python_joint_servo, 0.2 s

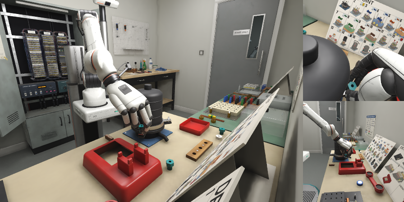R joints 15 15 109 37 39 -61, 658 -32 89, -4 26 -97, 100 9 -1, 17, tips 22 48 176, 34 85 178, 9 87 178, -14 57 88, -30 56 79. Torso joints 465. Base. Camera 1123 -361 361, -74 61 -29, 63 77 1
arm.servo_j([0.269, 0.268, 1.897, 0.645, 0.678, -1.058])
arm.gripper.move(0.017)
arm.move_thumb(0.022, 0.048, 0.176)
arm.move_index(0.034, 0.085, 0.178)
arm.move_middle(0.009, 0.087, 0.178)
arm.move_ring(-0.014, 0.057, 0.088)
arm.move_little(-0.030, 0.056, 0.079)
torso.move(0.465)
base.move(0.000, 0.000, 0.000)

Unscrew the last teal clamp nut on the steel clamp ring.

arm.servo_j([0.315, 0.378, 1.742, 0.573, 0.977, -1.402])
arm.gripper.move(0.002)
arm.move_thumb(0.023, 0.062, 0.172)
arm.move_index(0.032, 0.077, 0.176)
arm.move_middle(0.009, 0.079, 0.175)
arm.move_ring(-0.014, 0.058, 0.084)
arm.move_little(-0.030, 0.057, 0.076)
